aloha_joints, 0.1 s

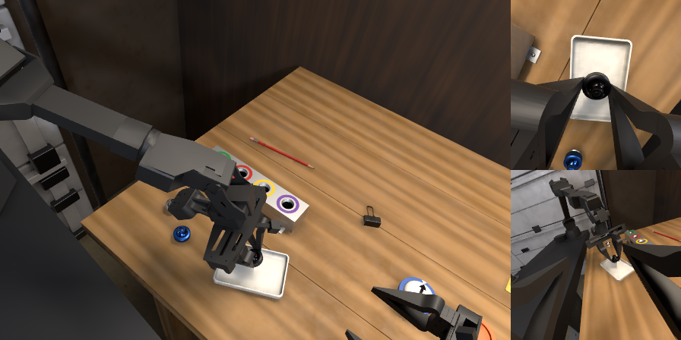R joints 10 6 130 90 81 46, 340 -217 195, -6 99 -11, 100 6 -3, 66. L joints 58 39 70 0 54 169, 365 -21 47, 16 -25 -96, -93 -36 -6, 31. Camera 113 -192 610, 53 40 -74, 68 -73 9
[1.017, 0.675, 1.220, -0.007, 0.947, 2.945, 0.46, 0.172, 0.102, 2.273, 1.573, 1.420, 0.800, 1.00]

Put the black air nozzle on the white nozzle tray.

[1.017, 0.676, 1.225, -0.007, 0.933, 2.945, 0.40, 0.172, 0.102, 2.273, 1.573, 1.420, 0.800, 1.00]
